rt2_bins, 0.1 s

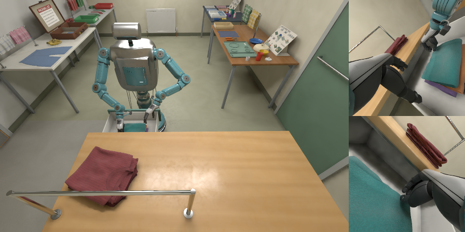R 586 -79 709, 20 1 -98, 98 2 20, 7, tips 15 38 123, 21 59 124, 4 60 124. L 510 154 817, 21 -14 -97, -80 54 -26, 88, tips 15 5 124, 21 -99 126, 4 -98 126. Base. Camera 1414 387 1793, -70 -2 -72, -2 100 -1

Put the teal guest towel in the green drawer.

0 127 128 128 128 129 128 192 128 127 128 128 129 128 128 129 128 128 128 128 128 128 128 22 128 128 128 128 128 128 128 128 128 128 128 128
